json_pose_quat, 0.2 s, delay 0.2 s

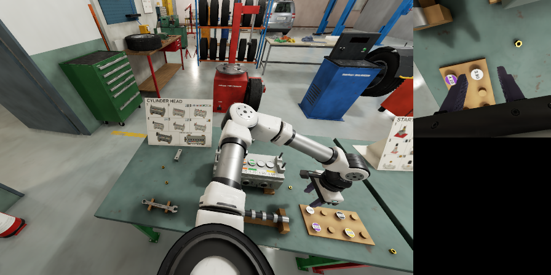R 547 -380 902, 1 1 -100, 100 0 1, 50. Base. Camera 251 12 1477, 71 10 -69, 14 -99 0
{"arm": {"position": [0.547, -0.380, 0.902], "rotation": [0.001, -0.706, -0.708, -0.006], "gripper": 0.050}, "base": [0.000, 0.000, 0.000]}

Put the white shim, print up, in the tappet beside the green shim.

{"arm": {"position": [0.532, -0.409, 0.862], "rotation": [-0.001, -0.706, -0.708, -0.005]}}
